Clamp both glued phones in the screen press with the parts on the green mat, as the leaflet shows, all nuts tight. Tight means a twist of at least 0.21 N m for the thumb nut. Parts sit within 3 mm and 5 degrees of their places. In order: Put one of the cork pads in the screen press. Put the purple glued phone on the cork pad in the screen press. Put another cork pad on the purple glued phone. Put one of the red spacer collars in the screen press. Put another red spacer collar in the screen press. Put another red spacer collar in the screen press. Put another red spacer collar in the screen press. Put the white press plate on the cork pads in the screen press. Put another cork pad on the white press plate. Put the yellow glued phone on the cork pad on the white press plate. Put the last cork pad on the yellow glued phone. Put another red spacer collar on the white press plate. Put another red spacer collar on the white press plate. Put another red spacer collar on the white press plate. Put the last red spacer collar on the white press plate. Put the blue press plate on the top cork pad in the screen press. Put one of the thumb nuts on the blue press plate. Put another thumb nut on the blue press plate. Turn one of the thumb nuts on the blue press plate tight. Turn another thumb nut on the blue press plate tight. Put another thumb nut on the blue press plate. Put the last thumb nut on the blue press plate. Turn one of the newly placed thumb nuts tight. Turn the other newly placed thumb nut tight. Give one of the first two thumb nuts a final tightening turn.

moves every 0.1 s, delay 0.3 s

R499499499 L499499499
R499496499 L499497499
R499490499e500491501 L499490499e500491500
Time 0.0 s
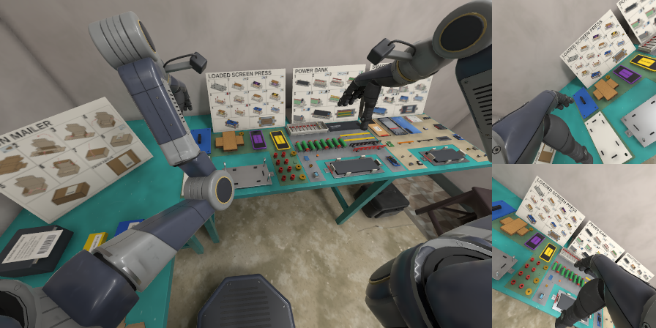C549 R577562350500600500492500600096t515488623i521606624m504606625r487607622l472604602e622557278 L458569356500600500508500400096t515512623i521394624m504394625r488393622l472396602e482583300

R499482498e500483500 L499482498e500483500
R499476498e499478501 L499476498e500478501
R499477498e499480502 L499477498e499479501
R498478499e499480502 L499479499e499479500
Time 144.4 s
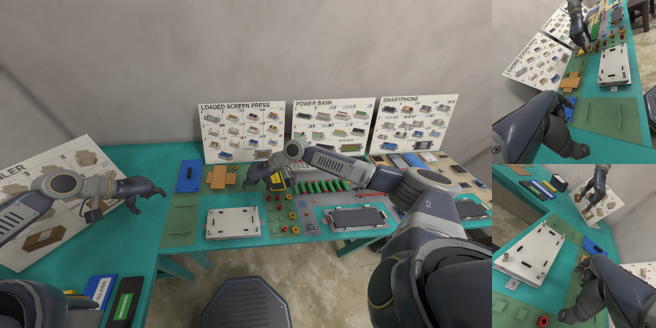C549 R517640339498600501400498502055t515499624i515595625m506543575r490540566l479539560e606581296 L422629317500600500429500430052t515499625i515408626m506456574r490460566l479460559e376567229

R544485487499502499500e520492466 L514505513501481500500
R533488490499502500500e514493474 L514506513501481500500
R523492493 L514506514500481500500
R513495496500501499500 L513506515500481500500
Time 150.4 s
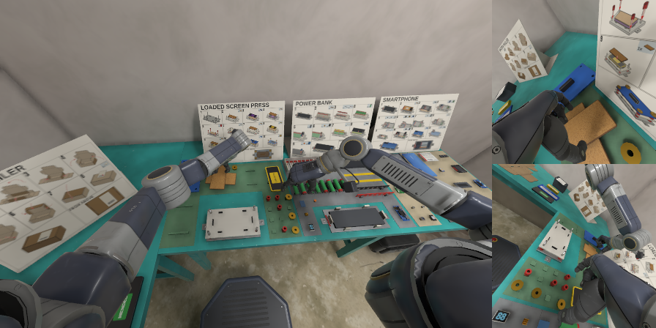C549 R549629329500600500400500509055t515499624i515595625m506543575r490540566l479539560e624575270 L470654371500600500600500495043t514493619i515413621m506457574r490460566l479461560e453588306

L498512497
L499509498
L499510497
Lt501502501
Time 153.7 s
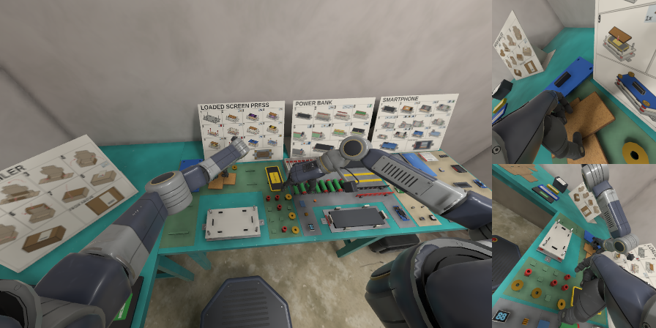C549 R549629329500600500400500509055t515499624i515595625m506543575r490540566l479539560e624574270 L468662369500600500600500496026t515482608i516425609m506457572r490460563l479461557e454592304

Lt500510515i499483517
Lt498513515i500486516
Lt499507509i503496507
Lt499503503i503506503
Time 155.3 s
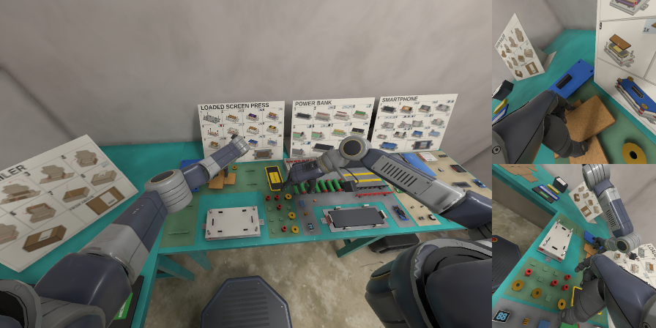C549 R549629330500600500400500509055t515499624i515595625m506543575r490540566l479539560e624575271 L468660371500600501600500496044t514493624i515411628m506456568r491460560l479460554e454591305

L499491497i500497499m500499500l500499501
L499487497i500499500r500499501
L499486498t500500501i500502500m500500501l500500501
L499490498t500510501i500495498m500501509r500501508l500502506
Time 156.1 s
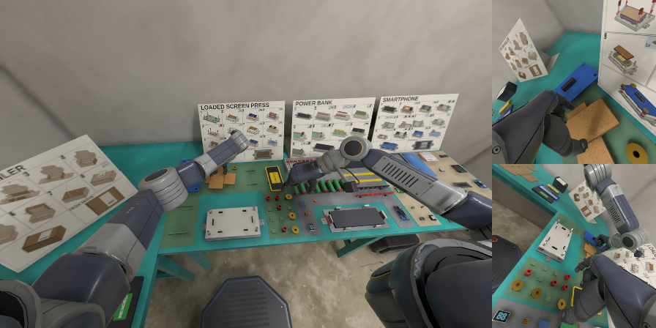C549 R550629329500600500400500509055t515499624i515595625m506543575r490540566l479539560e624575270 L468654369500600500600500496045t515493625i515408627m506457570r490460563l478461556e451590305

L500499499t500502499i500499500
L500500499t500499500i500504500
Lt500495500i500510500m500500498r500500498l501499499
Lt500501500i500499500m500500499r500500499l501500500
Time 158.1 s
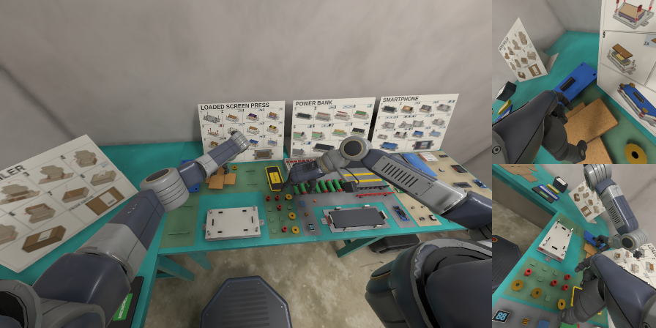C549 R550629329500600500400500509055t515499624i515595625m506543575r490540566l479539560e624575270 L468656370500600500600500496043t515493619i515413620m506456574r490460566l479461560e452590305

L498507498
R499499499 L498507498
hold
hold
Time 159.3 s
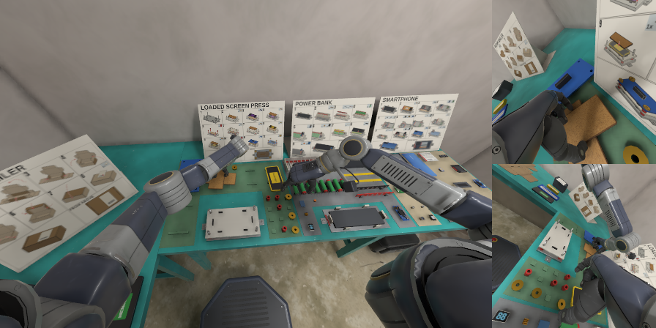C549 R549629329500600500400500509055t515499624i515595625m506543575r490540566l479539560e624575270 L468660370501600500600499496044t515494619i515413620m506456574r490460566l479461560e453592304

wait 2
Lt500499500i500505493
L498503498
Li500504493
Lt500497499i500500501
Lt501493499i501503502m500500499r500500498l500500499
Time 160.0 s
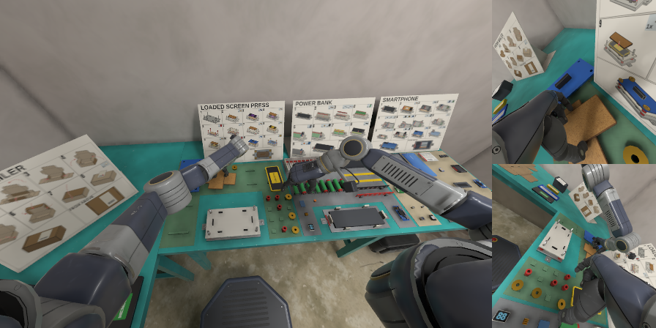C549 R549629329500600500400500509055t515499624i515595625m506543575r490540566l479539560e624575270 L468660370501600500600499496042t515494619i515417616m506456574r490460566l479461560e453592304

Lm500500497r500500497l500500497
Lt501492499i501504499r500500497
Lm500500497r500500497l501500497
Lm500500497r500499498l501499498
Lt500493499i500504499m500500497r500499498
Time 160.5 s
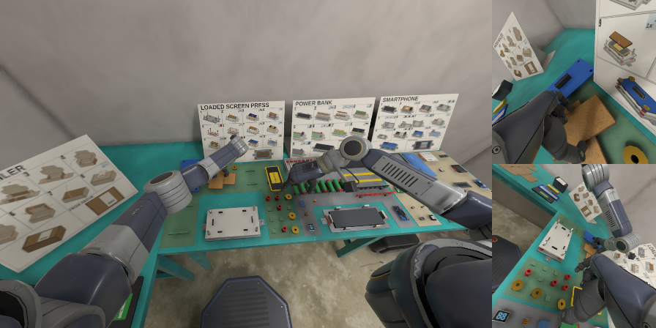C549 R549629329500600500400500509055t515499624i515595625m506543575r490540566l479539560e624575270 L468661370501600500600499496041t515493618i515419615m506456573r490460565l478461558e453592304

hold
Lt500495499i500503499r500499498l500500499
Lt500497499i500501499m500500499
L499499499500500500500
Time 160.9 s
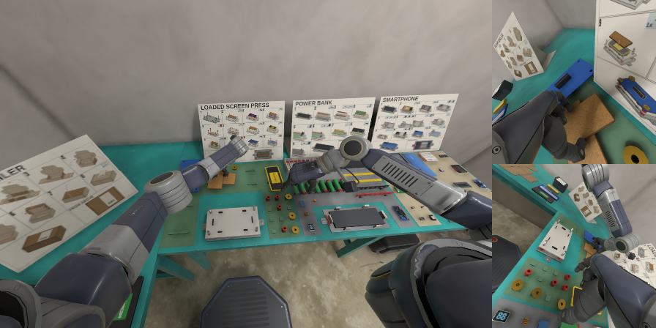C549 R549629329500600500400500509055t515499624i515595625m506543575r490540566l479539560e624575270 L468661370501600500600499496034t515488617i516422613m506456569r490459561l479460555e453592304

Lt500499499i500500499
hold
Lt500498499i500501499
Li500502499
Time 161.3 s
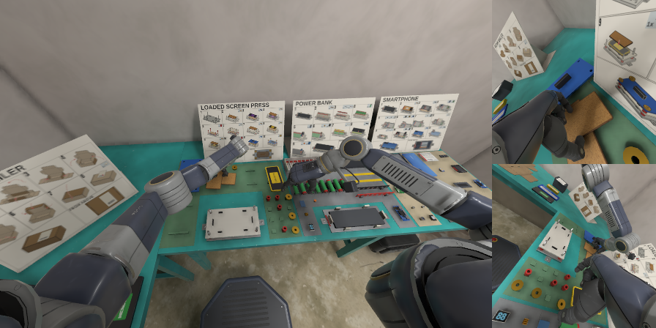C549 R549629329500600500400500509055t515499624i515595625m506543575r490540566l479539560e624574270 L467661370501600500600499496030t515485616i515423612m506456568r490459560l479460554e454592304

Lt501501503i500498504m500500501r500500501l500500501
Lt503509508i499490511m500500504r500501504l500500502
Lt497512509i500485513m500500506r500501505
Lt500512506i500488509m500500506r500501505l500500502
Lt498510502i500488505m500500503r500500502l500500502
Lt501508500i500489501r500500501
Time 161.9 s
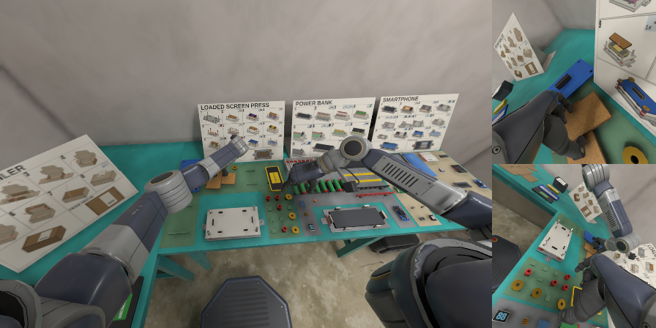C549 R549628329500600500400500509055t515499624i515595625m506543575r490540566l479539560e624575270 L468660371500600500600500495034t516488620i515421619m506457570r490459562l478460556e454592304

Lt501508499i500488500l500500502
Lt503506499
Lt502504499i501494500l500501501
Lt501499501
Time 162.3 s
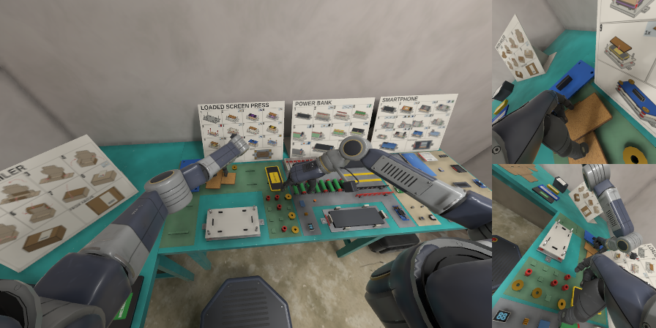C549 R549629329500600500400500509055t515499624i515595625m506543575r490540566l479539560e624575271 L467659371500600501600500496048t514496624i515409626m506457574r490460565l478460558e454591305

Lt500492501i500507501m500500499l501501500
Lt500487501i500513501m500500497r500500497l501500497
L499499499t500485501i500515501
L499494498t501484500m500500497
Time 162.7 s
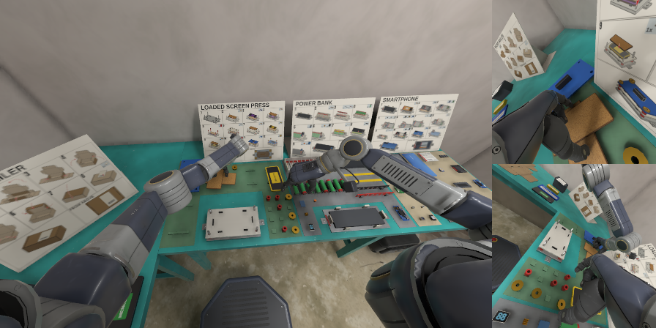C549 R550629329500600500400500509055t515499624i515595625m506543575r490540566l479539560e624575270 L468660371501600500600499496055t515499624i515402626m506457574r490460566l478461559e453591305

L500489496500500501500i501510501m500500497r500500497l501500498
L499485496t500499498i500501500m500500497l501499498
L498485498t499514500i500492498m500500504r499499503l500500502
L499489499
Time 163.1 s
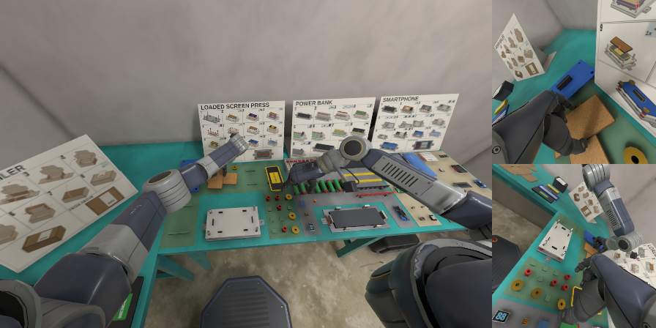C549 R550629329500600500400500509055t515499624i515595625m506543575r490540566l479539560e624575270 L468658370501600500600499496036t515486625i515414627m506456571r491460563l479461556e453591304

L499494499l500500502
Lr500500502l500500502
hold
hold
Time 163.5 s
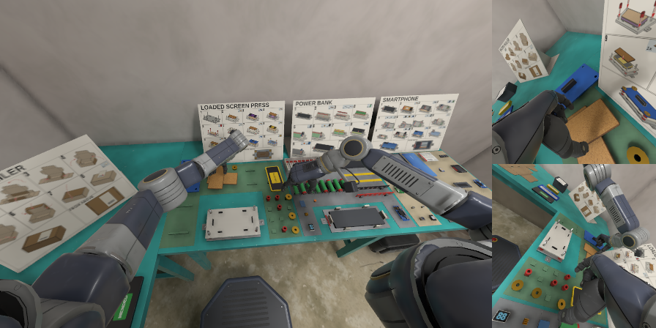C549 R550628329500600500400500509055t515499624i515595625m506543575r490540566l479539560e624574270 L468653370500600500600500496049t515496624i515409625m506457573r490459564l479461558e450590305

L499500498
L499502498
hold
hold
L500500499
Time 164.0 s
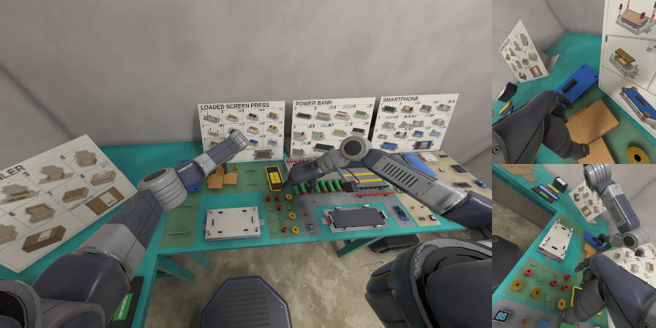C549 R550629329500600500400500509055t515499624i515595625m506543575r490540566l479539560e624574270 L468653370500600500600500496051t515498624i515408625m506456574r490459566l479461559e450590305

hold
Lt500499500i500502499
Lt500495496i500505496
Lt501494499i500505501
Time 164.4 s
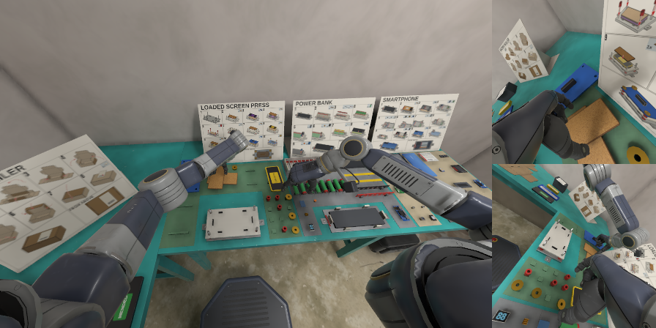C549 R550629329500600500400500509055t515499624i515595625m506543575r490540566l479539560e624574270 L468654370500600500600500496051t515498624i515408625m506456574r490459566l479461559e451590305

Lt500499500i499500500
Lt500499498i500501499
Lt500497501i500505498
Lt500492501i501509499m500500497r500500497l500500498
Lt500501499i500499498m500500501r500501500l500500501
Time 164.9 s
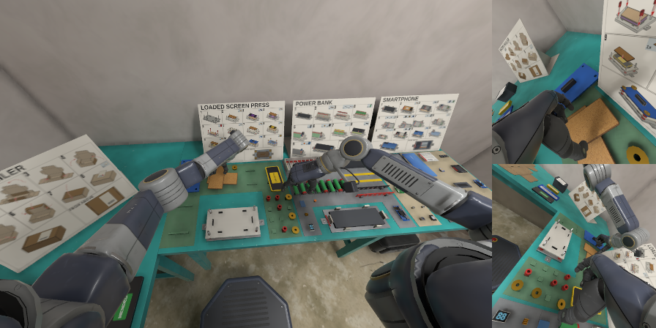C549 R550629329500600500400500509055t515499624i515595625m506543575r490540566l479539560e624575270 L468654370500600500600500496044t515494623i515412624m506456574r490459566l479461559e451590305

Lt500501500i500498500m500500501l500500501
Lt500498500i500501500m500500499r500500499l501500500
Lt501491500i501509500m500500497r500500497l501500497
Lt501490499i501509499m500500497
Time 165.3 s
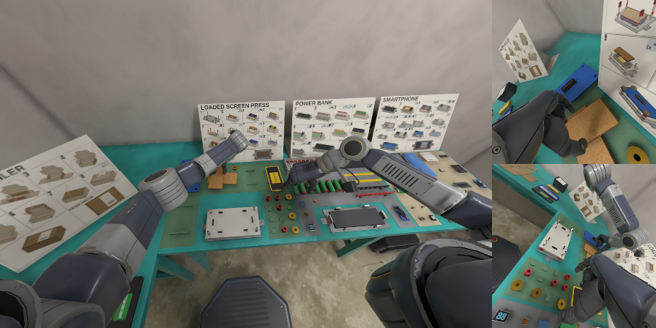C549 R550629329500600500400500509055t515499624i515595625m506543575r490540566l479539560e624575270 L468654370500600500600500496037t515489623i515419622m506456573r490460564l478461558e451590305

Lm500500497r500500497l501500497
Lt499511499i499490499m500500499r500500499l501500500
Lt499510495i499493492m500500504r500500504l500500503
Lt499507494
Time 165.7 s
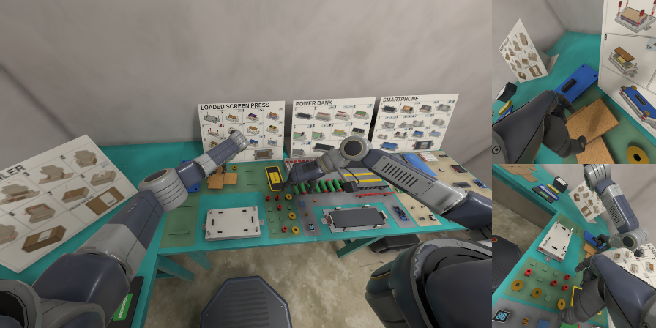C549 R550629329500600500400500509055t515499624i515595625m506543575r490540566l479539560e624575270 L468654370500600500600500496029t516484623i516423622m506456571r490460563l479461557e451590305

Lt500501494
Lt500498498i500501500
Lt499499498i499500500
Lt498498497i500500499
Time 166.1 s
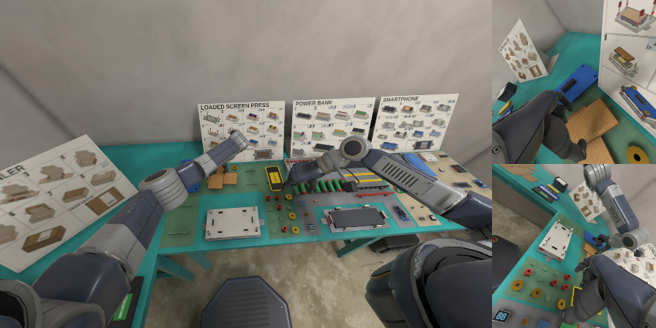C549 R550629329500600500400500509055t515499624i515595625m506543575r490540566l479539560e624575270 L468654370500600500600500496039t515491618i515418615m506457573r490460565l479461559e451590305

Lt500499497i500499499
hold
Lt501500499
hold
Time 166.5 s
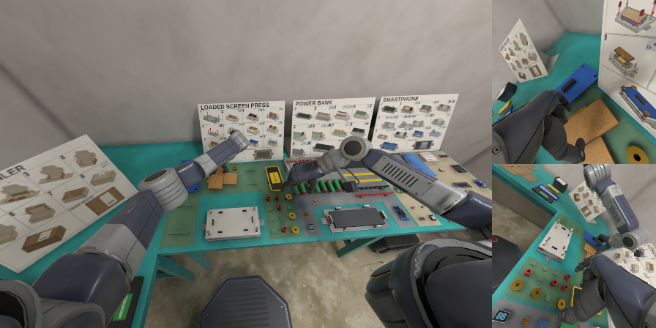C549 R550629329500600500400500509055t515499624i515595625m506543575r490540566l479539560e624575270 L468654370500600500600500496037t514489615i515418614m506456574r490460566l479461559e451590305

Lt500501501i500498503
Lt500504506i500496507
hold
hold
Lt500501502
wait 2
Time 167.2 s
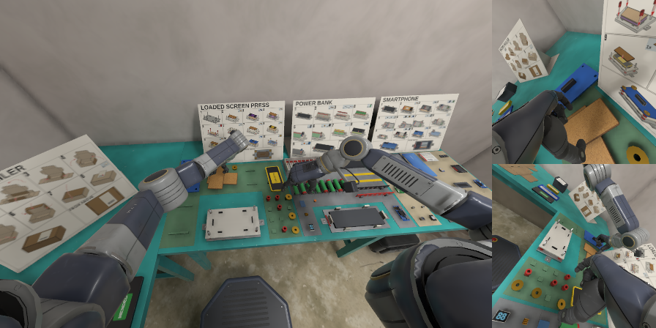C549 R550629329500600500400500509055t515499624i515595625m506543575r490540566l479539560e624575270 L468654370500600500600500496042t515492618i515413619m506456574r490460566l479461559e451590305

hold
L497508499500499500500
L496516499
L496516498
L498513499
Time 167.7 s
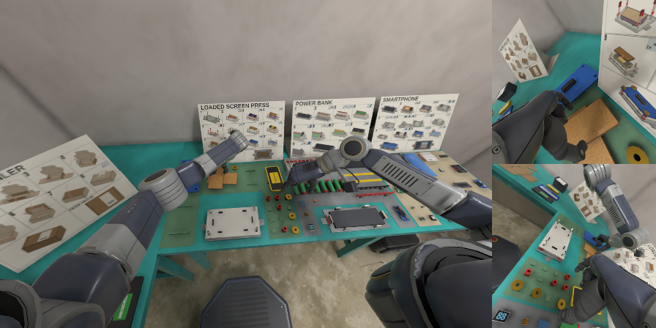C549 R550629329500600500400500509055t515499624i515595625m506543575r490540566l479539560e624575270 L468654370500600500600500496043t515493620i515413620m506456574r490460566l479461559e451590305

L498510499
L499508498
L498508497
Lt502501501
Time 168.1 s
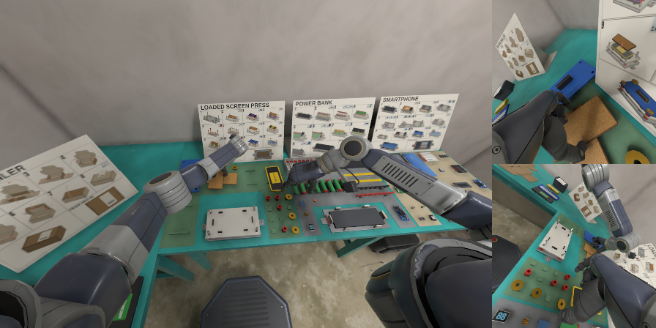C549 R550629329500600500400500509055t515499624i515595625m506543575r490540566l479539560e624575270 L467660370500600500600500497043t514493619i515413620m506456574r490460566l479461559e453592304

L498508498
hold
Lt503502501
hold
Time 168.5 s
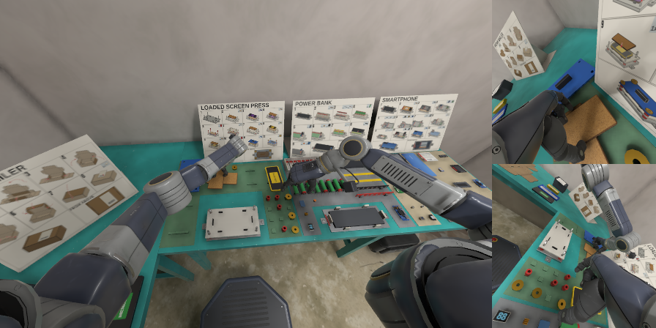C549 R549629329500600500400500509055t515499624i515595625m506543575r490540566l479539560e624575271 L467660371501600500600499496042t514492619i515413620m506456574r490460566l479461559e453592305

L498505497t504503501
L498504497
L498503497
L498502497
Lt504502500
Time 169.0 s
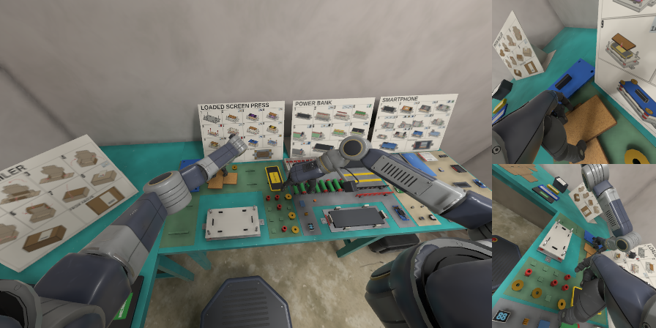C549 R549629329500600500400500509055t515499624i515595625m506543575r490540566l479539560e624575271 L467660371501600500600499496042t514492619i515413620m506456574r490460566l479461559e453592305

L499502498
L499501498
hold
hold
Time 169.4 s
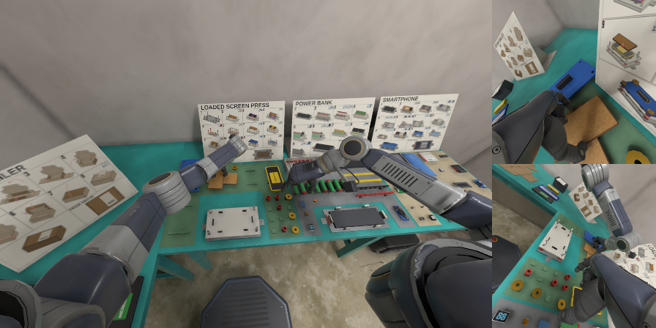C549 R549629329500600500400500509055t515499624i515595625m506543575r490540566l479539560e624575270 L467660370501600500600499496044t515494619i515413620m506456574r490460566l479461559e452592304

Lt500500501
hold
Lt499499500
Lt498499500i500504494
Lt498498500i500505493
Li500504493
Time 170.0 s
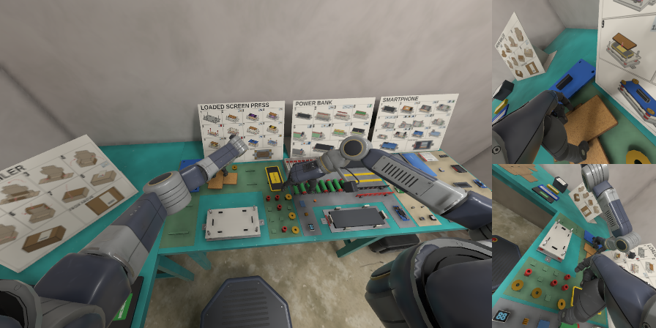C549 R549628329500600500400500509055t515499624i515595625m506543575r490540566l479539560e624574270 L467660370500600500600500496045t518495620i515413620m506456574r490460566l479461559e453592304

Lt498497500i500501499
Lt499494498i500503501m500500499r500499499l500500499
Lt500490498i501505501m500500497r500500497l500500497
Lt501491498i501506500
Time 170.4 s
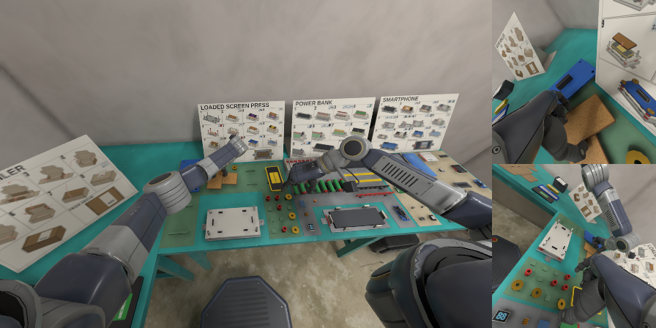C549 R549629329500600500400500509055t515499624i515595625m506543575r490540566l479539560e624574270 L466660370500600500600500497041t516494620i515419613m506456574r490460566l479461559e453592304

Lt501494499i501505499m500500497r500500497
Lt500505497i500497495m500500502r500500502l500500503
Lt500503491m500500503
Lt499502492i499495498
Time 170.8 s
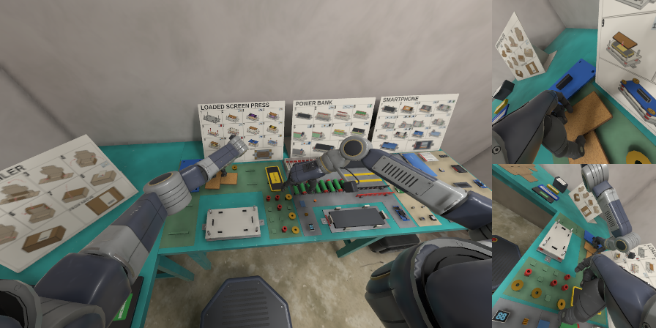C549 R550629329500600500400500509055t515499624i515595625m506543575r490540566l479539560e624574270 L466660370500600500600500497029t516484618i516424614m506456572r490460563l479461557e453592304

Lt500499499i500501500m500500501l501500500
L499500499t500499498i500500499
Li500500499
Lt500500497
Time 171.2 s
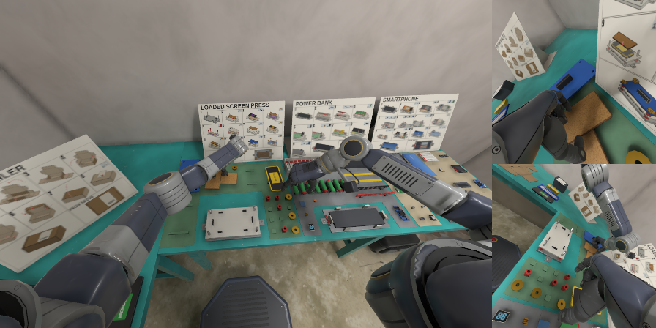C549 R550629329500600500400500509055t515499624i515595625m506543575r490540566l479539560e624574270 L466660370500600500600500497033t515486610i515420610m506456574r490460566l478461560e453592304

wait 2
Lt499505508i499492512
Lt500510515i500488517
Lt498510514i500490513
Lt500508508i501495505
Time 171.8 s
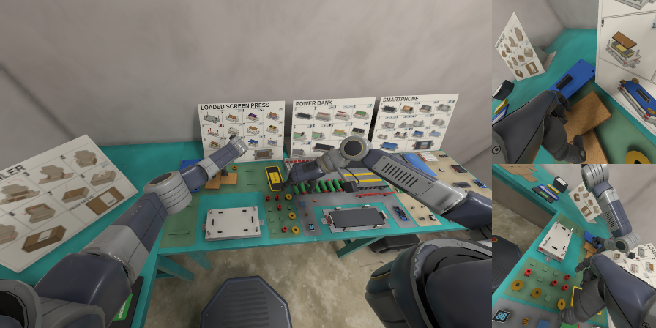C549 R550629329500600500400500509055t515499624i515595625m506543575r490540566l479539560e624574270 L466661370500600500600500497032t516486608i515420609m506456574r490460566l479461559e453592304

Lt498506503
Lt499505500
Lt500505499i500502501
Lt503505499
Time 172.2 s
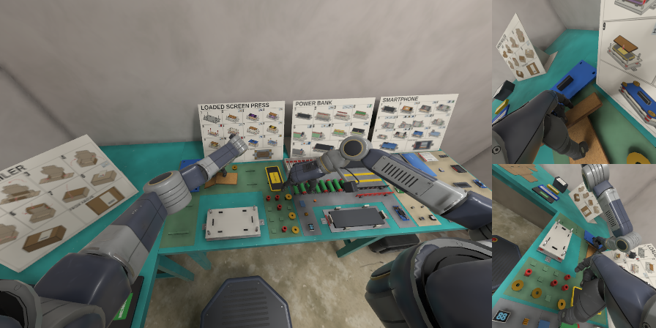C549 R550629329500600500400500509055t515499624i515595625m506543575r490540566l479539560e624575270 L466659370499600500600501497048t514494624i515406625m506456574r490460566l479461559e453592305

Li500503501
L501504497
Li500504500
Li501505500
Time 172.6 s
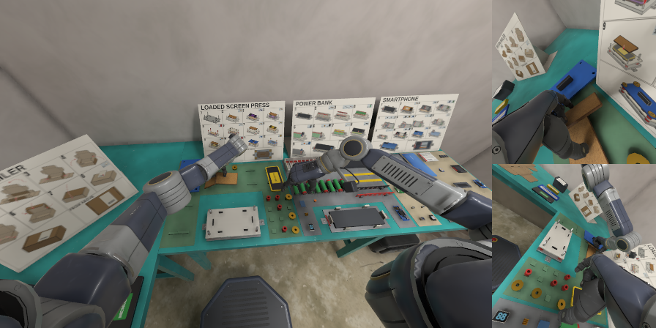C549 R550629329500600500400500509055t515499624i515595625m506543575r490540566l479539560e624575270 L466660370500600500600500497051t515497624i515406626m506456574r490460566l479461559e453592304

hold
L500496499i501506501
L501490498i500506501
L501485498t499500500
L499484498t498499500i499498499
